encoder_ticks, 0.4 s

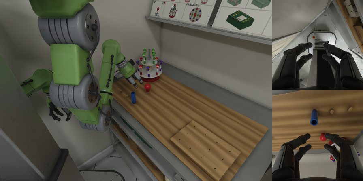R joints 8 -24 30 122 108 139 74, 391 -321 142, 26 -36 -90, 81 58 1, 38, tips 18 -27 146, 18 27 146, -18 27 147, -18 -27 147. L joints -39 -54 53 101 44 -126 173, 241 70 25, 0 0 -100, 0 -100 0, 29, tips 18 23 147, 18 -22 146, -18 -22 146, -18 23 146. Torso joints 737. Base. Camera -320 -386 619, 80 7 -60, 5 -100 -6
2139,1775,2389,3441,3272,3626,2890,38,18,-27,146,18,27,146,-18,27,147,-18,-27,147,1610,1437,2651,3201,2551,618,4013,29,18,23,147,18,-22,146,-18,-22,146,-18,23,146,737,0,0,2048

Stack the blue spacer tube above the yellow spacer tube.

2132,1755,2349,3463,3287,3599,2950,37,18,-26,146,18,26,147,-18,27,147,-18,-28,147,1610,1437,2651,3202,2551,618,4013,29,18,23,147,18,-23,147,-18,-23,147,-18,23,147,737,0,0,2048
